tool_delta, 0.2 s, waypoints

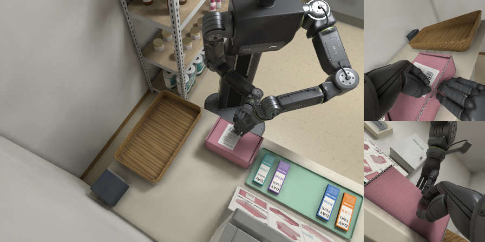R 203 1110 517, -48 40 -78, -22 -92 -34, 17, tips 12 24 104, 18 53 105, 3 54 105, -10 55 102, -23 56 92. L 187 1066 488, -9 99 14, 88 1 48, 3, tips 12 -31 105, 17 -47 105, 3 -46 105, -11 -48 102, -23 -50 92. Base. Camera 1162, -7 89 45, 100 7 0

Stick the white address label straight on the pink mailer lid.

R500500501500500500501t500499500i500504501m500500500r500499500l500500500 L498463487499501500499t500500500i500499500m500500500r500499501l500499500 B500500500
